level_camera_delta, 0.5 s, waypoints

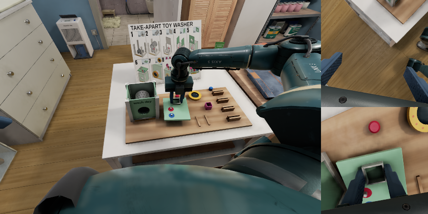R 74 457 440, 0 100 0, 100 0 3, 34. L -320 185 182, 9 93 36, 63 22 -74, 110. Base. Head -29 49. Camera 524, 0 75 66, 100 0 0

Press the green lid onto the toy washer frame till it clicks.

R503402500499438500466 L500500500 B500500500
